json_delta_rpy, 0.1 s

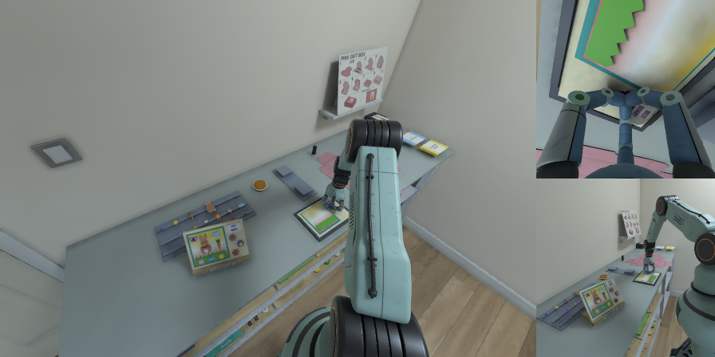R 372 -429 14, -1 0 -100, 100 -1 -1, 0, tips 0 -8 133, 7 3 133, -6 3 133. Base. Camera 37 164 769, 61 -41 -68, -56 -83 0

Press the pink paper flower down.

{"arm": {"position": {"x": -0.3, "y": 0.3, "z": -0.7}}}
